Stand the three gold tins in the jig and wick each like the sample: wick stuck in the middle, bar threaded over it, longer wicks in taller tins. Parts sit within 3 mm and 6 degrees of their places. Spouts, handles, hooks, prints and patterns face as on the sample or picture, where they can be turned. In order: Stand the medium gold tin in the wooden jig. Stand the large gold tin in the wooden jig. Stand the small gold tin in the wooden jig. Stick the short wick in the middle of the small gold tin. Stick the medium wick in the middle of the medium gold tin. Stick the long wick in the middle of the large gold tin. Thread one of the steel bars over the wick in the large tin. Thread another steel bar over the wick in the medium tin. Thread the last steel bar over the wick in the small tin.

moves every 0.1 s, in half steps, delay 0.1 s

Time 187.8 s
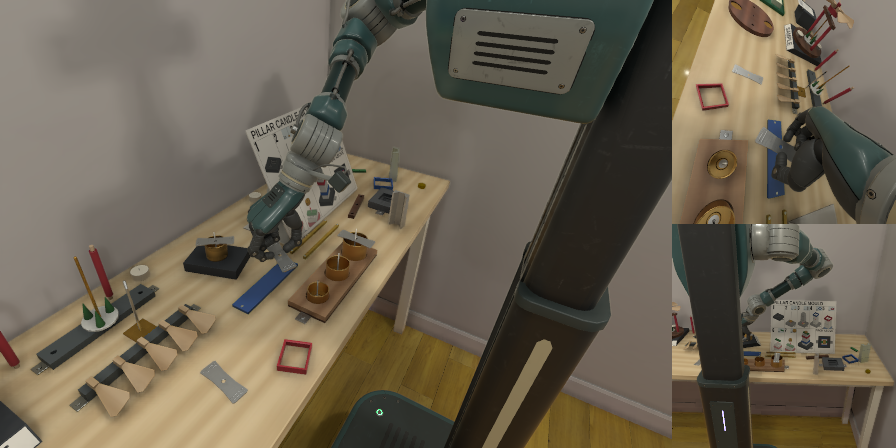C533 R484612389509599506421511440009t518529607i518563608m507544564r490542557l478541552e521514464

R561500525500464494500e526468528
R563500527502464493500e526476522
R560500527503464494500e522472521
R551506523502468496500e512476513
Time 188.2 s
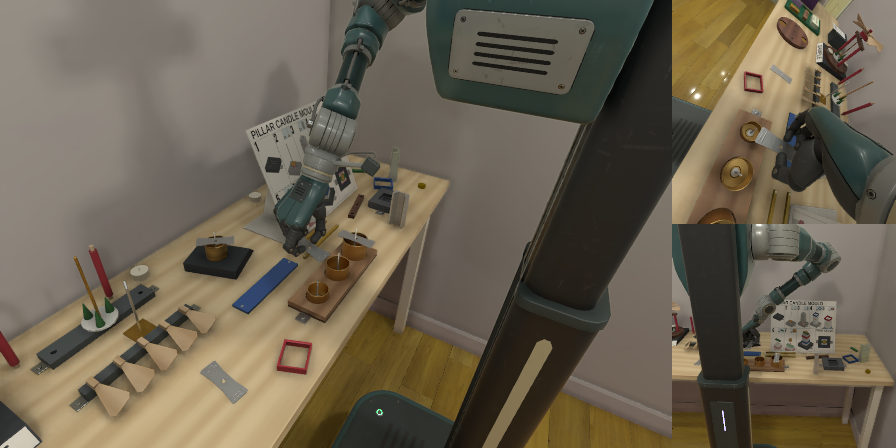C533 R495612394510599509438514423009t518529607i518563608m507544564r490542557l478541552e525510469

R543512517502474496500e505486506
R529518511502484496500e506500503
R517520506500492497500
R508514500500496500500
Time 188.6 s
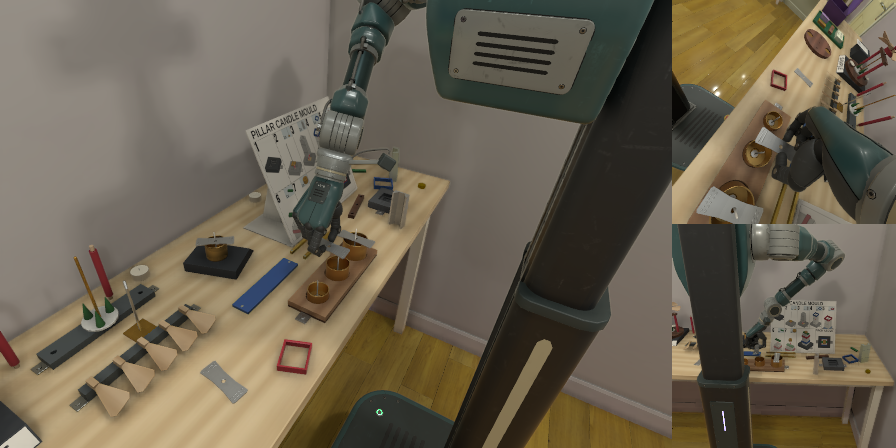C533 R503615398511599511452515414009t518529607i518563608m507544564r490542557l478541552e528508471

hold
hold
hold
R508502500
R517504504501502499500e525510510
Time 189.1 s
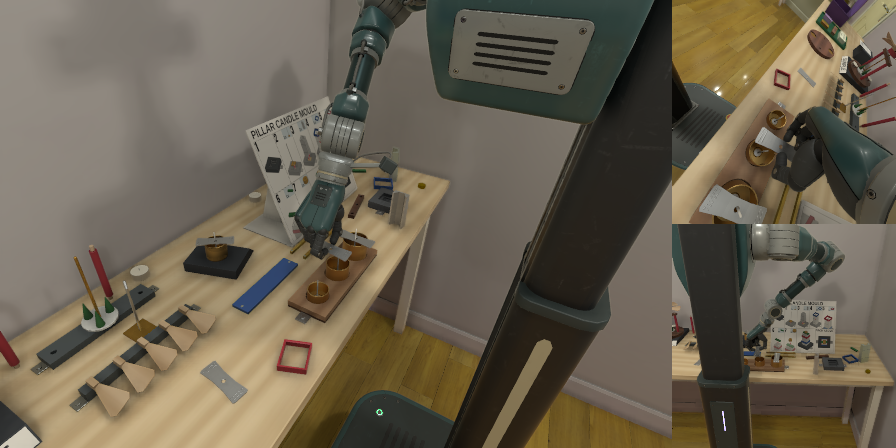C533 R504616398511599511452515413009t518529607i518563608m507544564r490542557l478541552e529509471

R522506504e535516511
R520506504500504500500e534516510
R513508502e524514505
R504508499e517512504
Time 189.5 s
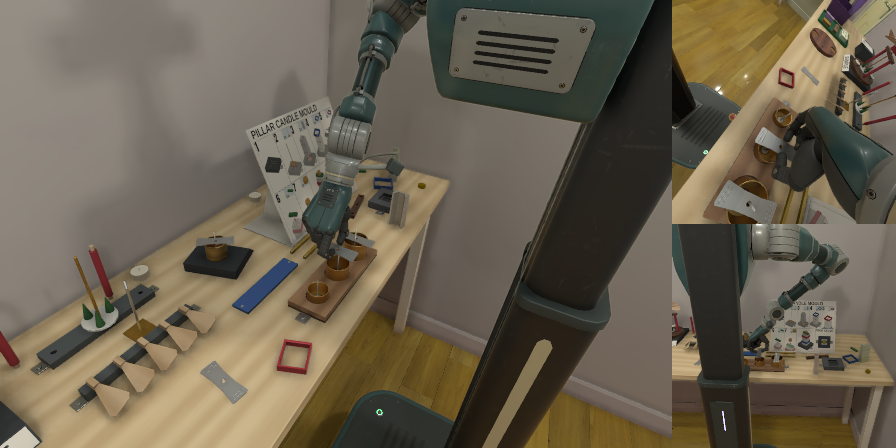C533 R508617399511599512451516414009t518529607i518563608m507544564r490542557l478541552e534512472

R500508497e511512500
R500510497e508512500
hold
hold
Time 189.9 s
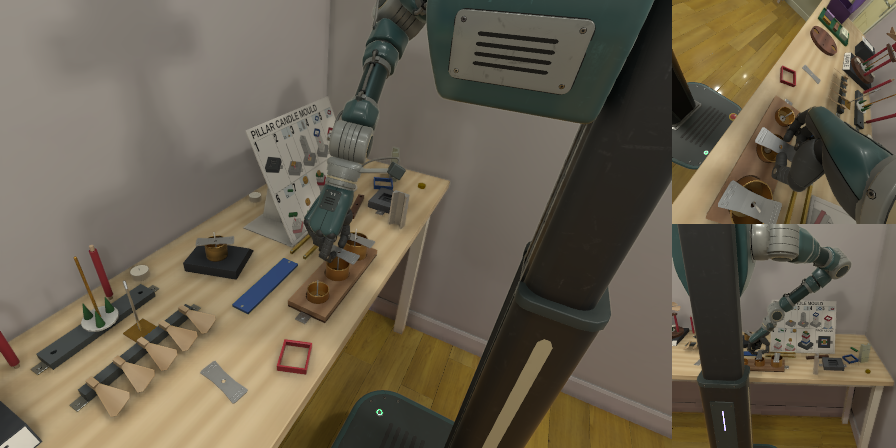C533 R508619399511599512450516415009t518529607i518563608m507544564r490542557l478541552e537515473

hold
R500508497
R500516497e507516496
R500518497e511518498
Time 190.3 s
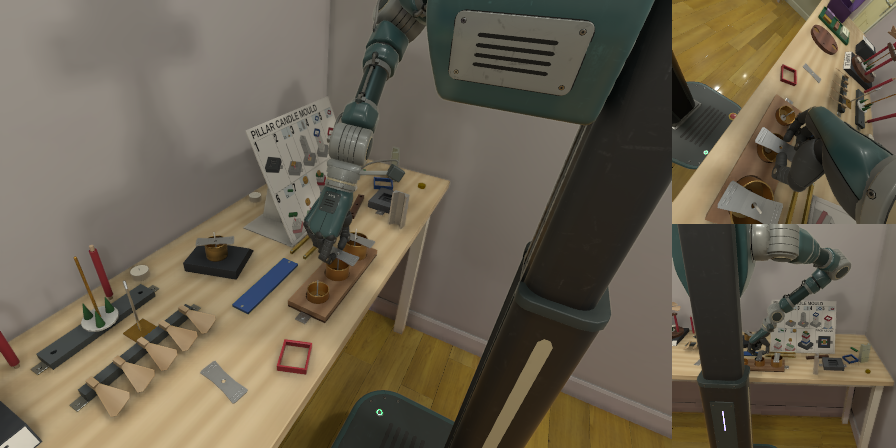C533 R508621399512599512450516415009t518529607i518563608m507544564r490542557l478541552e537515472

R501516499e511516498
R501512499e506512497
R500508497
R500504497
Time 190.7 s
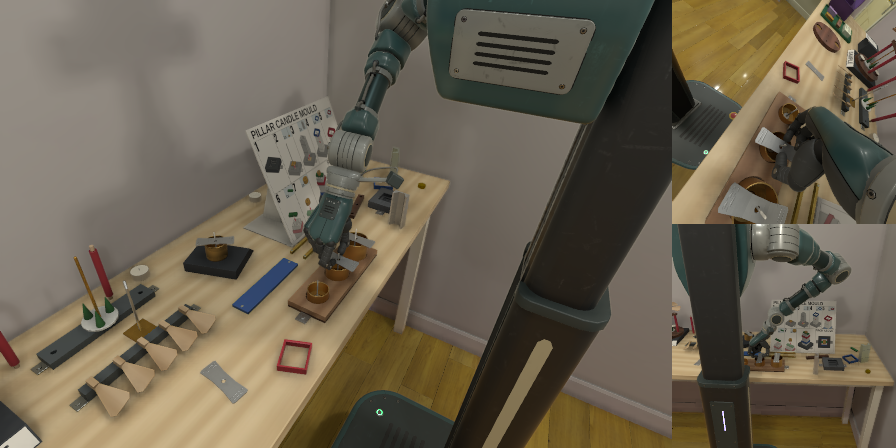C533 R508624400512599512450516415009t518529607i518563608m507544564r490542557l478541552e539519472

hold
R500500497
hold
Rt499502499i501496498
Rt500501499i500498499
Rt500499500i500501500
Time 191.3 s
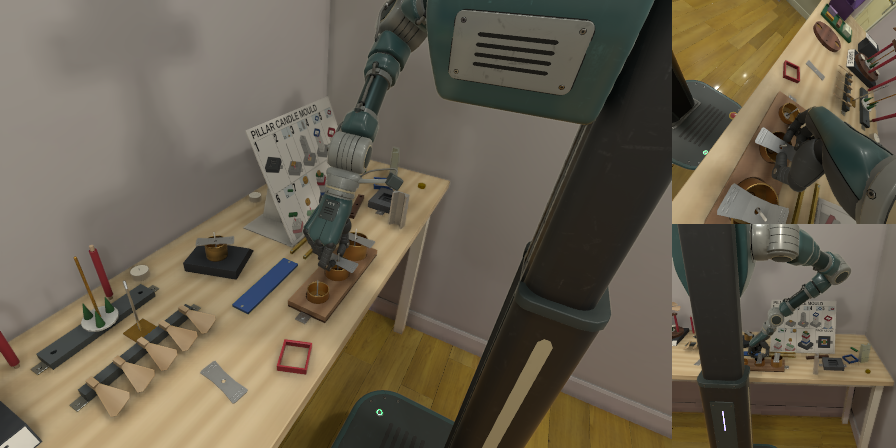C533 R508624399511599512450516415009t517529607i518563608m507544564r490542557l478541552e539520471

Rt500498500i500502500
Rt500497500i500503500
Rt500497500i500505500m500499503r500500502l500499502
Rm500500506l501498503
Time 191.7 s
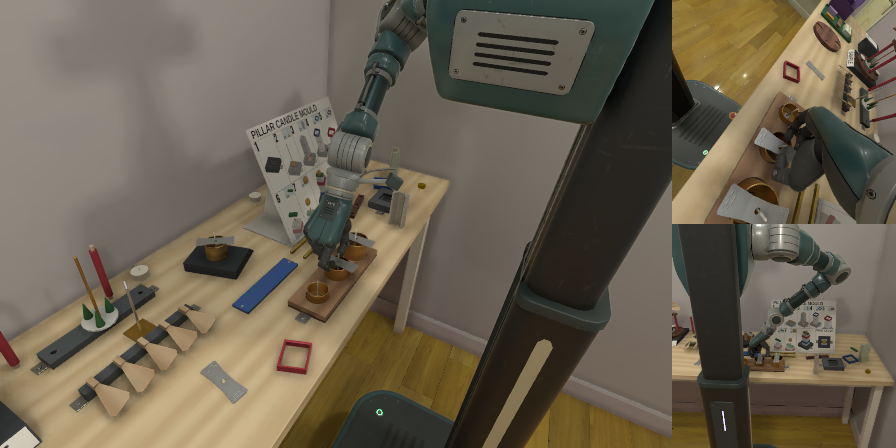C533 R508624399511599512450516415014t517527607i518566608m507544565r490542558l478541552e539520472

Ri500502500m500499507r500499506l500499502
R501498499m500500506l501498503
R501496499r500500504l501498503
R501496499m499500502r500500502
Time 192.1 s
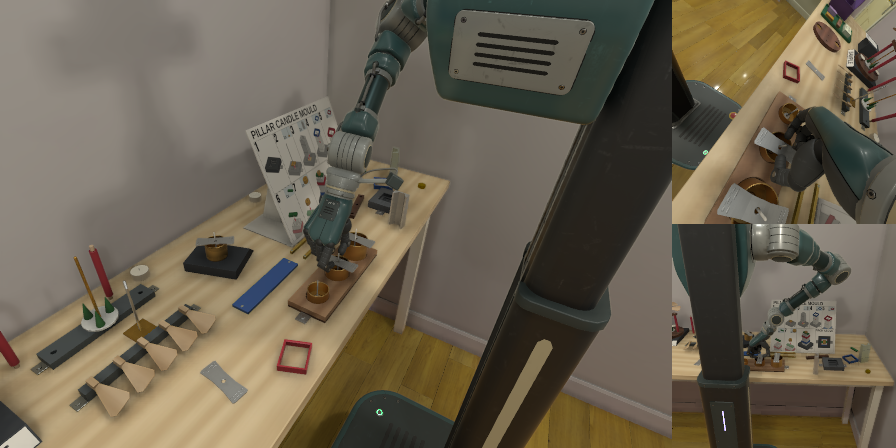C533 R508624400511599511450516415015t517526607i518568608m507543573r490541563l479538556e539519472

Rr500500502l500500502
R500498497m500500501
hold
Rr500499501l500501501
R500496497
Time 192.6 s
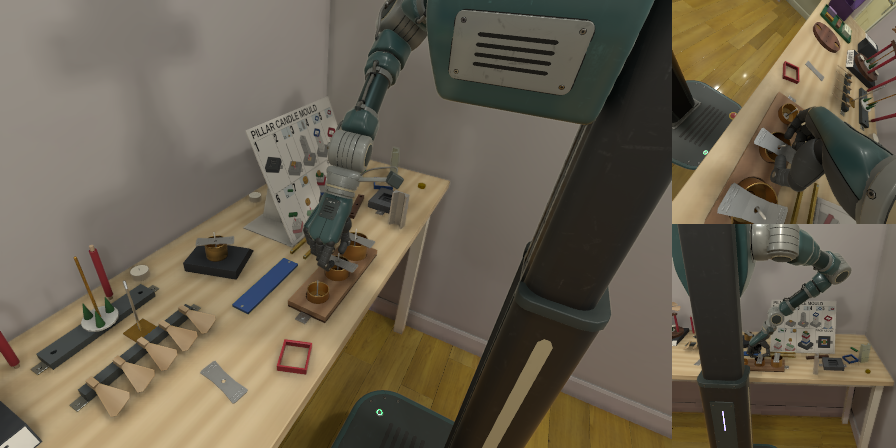C533 R508624399511599512450516415015t517526607i518568608m506543574r490541565l478538558e539519472

R500480500e508490506
R496462496e515484511
R480456472499502501500e501496501
R460464447497504503500t499498500i499502500e477512486
